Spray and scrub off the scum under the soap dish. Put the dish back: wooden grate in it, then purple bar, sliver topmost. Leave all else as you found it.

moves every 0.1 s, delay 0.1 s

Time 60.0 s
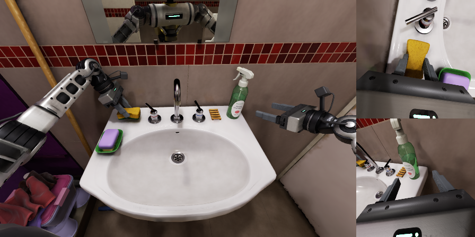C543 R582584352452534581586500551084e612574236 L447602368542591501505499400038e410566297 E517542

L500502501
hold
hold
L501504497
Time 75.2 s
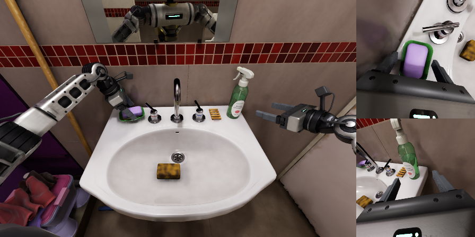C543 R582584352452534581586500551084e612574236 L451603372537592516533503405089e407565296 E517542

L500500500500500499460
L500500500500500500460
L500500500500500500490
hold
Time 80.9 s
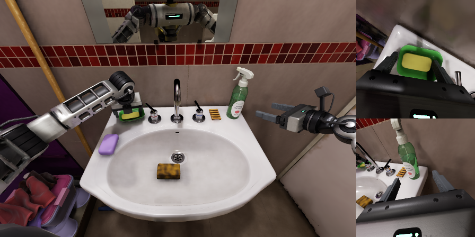C543 R582584352452534581586500551084e612575236 L445607371480590538594507534087e409568296 E517542

L498502500
L498502499499500501500
L498500499498500505500
L498499499497500508491
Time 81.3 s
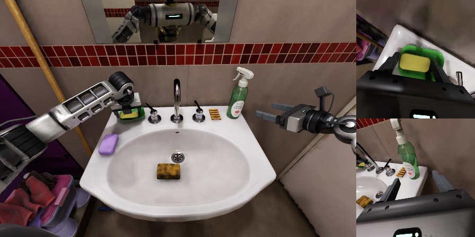C543 R582584352452534581586500551084e612575236 L444607371479590537594508534082e409568296 E517542

L498499499497500507500
L500501500
hold
hold
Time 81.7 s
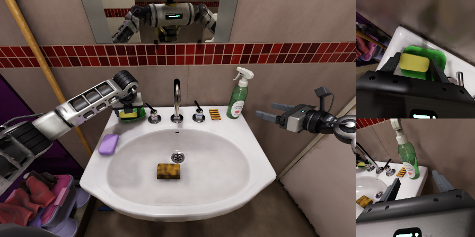C543 R582584352452534581586500551084e612575236 L444606371474590535593514534076e411567298 E517542

hold
L500499500
L500494499
L500488496500502500500
L500484492501503498500
L500488481501507497500
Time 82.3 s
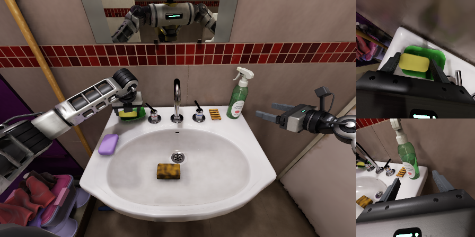C543 R582584352452534581586500551084e612574236 L444603370474590536594514532076e409566297 E517542

L500495472501510495500
L500501468501512494500
L500505468500513494500
L500511472500512495500
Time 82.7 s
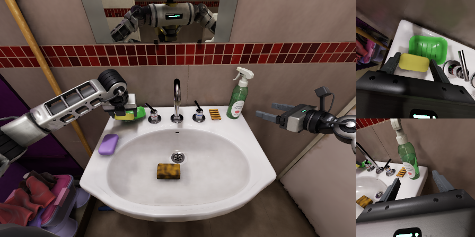C543 R582584352452534581586500551084e612575236 L444602356488591541599506515076e397563287 E517542

L500515478500510496500
L500516486500506497500
L500513492500503498500
L500509496
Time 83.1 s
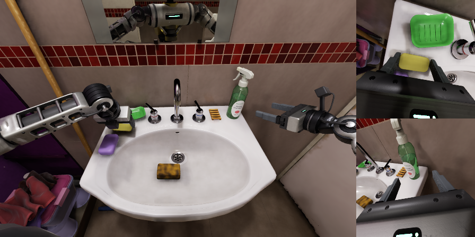C543 R582584352452534581586500551084e612575236 L444608350497591542600501505076e390560280 E517542

L500505499
hold
hold
hold
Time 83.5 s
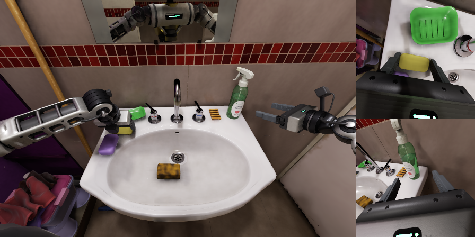C543 R582584352452534581586500551084e612575236 L444609349497591542600501505076e390561280 E517542

L499500500500500500512
hold
hold
hold
L500497500
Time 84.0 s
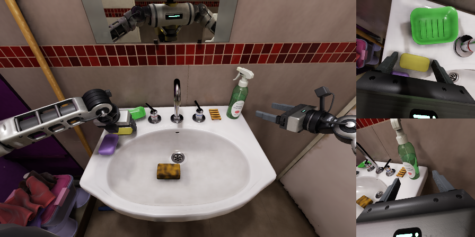C543 R582584352452534581586500551084e612575236 L444609349497591542600501505088e390560280 E517542

L500492499
L504485497501500500500
L510480493
L521482487502500500500
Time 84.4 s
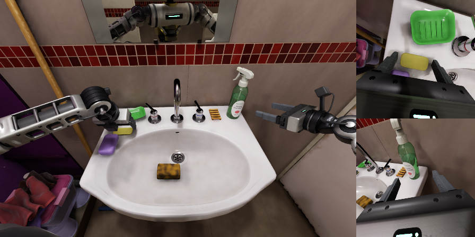C543 R582584352452534581586500551084e612574236 L445605348497590543600501505088e390559281 E517542

L535489481503500500500
L545496477503500500468
L550499475504501500500
L553500477505501500500e539525521
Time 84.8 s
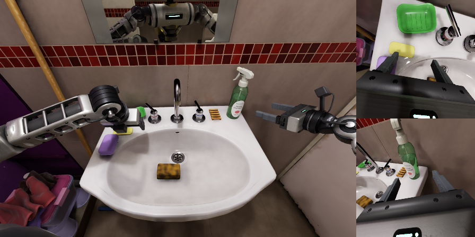C543 R582584352452534581586500551084e612575236 L463600339497588547600501505056e399568287 E517542

L556500483506500500500e543515528
L558499490507500500500e546502535
L559499496507500500500e549491537
L559498500508500500500e552484536
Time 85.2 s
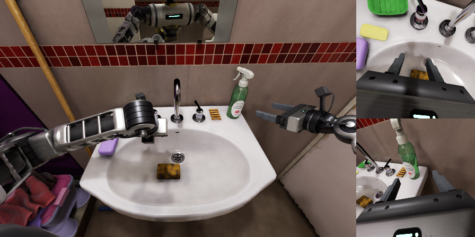C543 R582584352452534581586500551084e612574236 L484600334497584555600501504056e419570300 E517542

L559498501508501500500e555479532
L558498503507501500500e555475527
L556498508506501499500e555472521
L552497516505500499500e551468516
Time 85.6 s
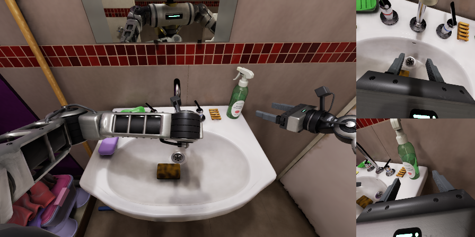C543 R582584352452534581586500551084e612574236 L512599336497576565600501504056e443560312 E517542

L548496523504500500500e547466511
L546494529503501500500e543471505
L544494531502501499500e540483499
L539495533
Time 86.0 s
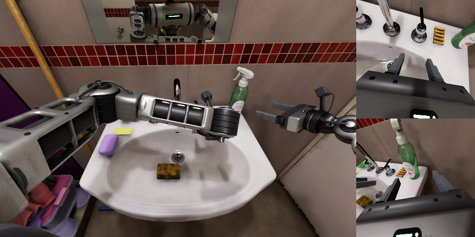C543 R582584352452534581586500551084e612574236 L530597346497573568600501504056e462548315 E517542

L532498534501501500500
L522501535
L513504536
L506505532
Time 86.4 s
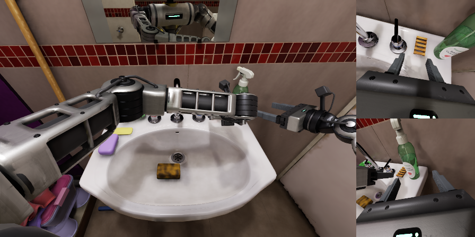C543 R582584352452534581586500551084e612574236 L542596362497572570600501504056e474547312 E517542

L502504523
L501503513
L500502505500500499500
hold
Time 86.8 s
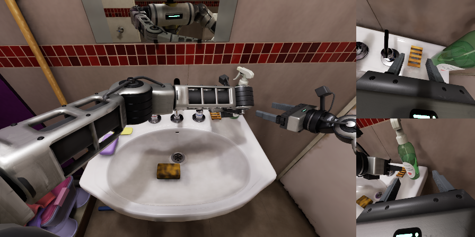C543 R582584352452534581586500551084e612574236 L543597369497572569600500504056e476547311 E517542

hold
hold
L500501509500500500496
L500502517
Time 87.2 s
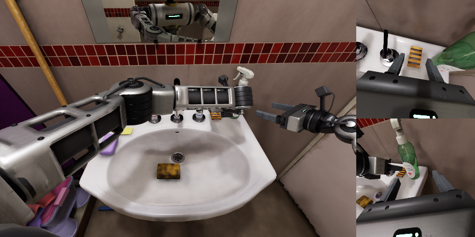C543 R582584352452534581586500551084e612574236 L543597369498572570600500504056e476548311 E517542

L501507519
L501513515
L500517509
L500518503
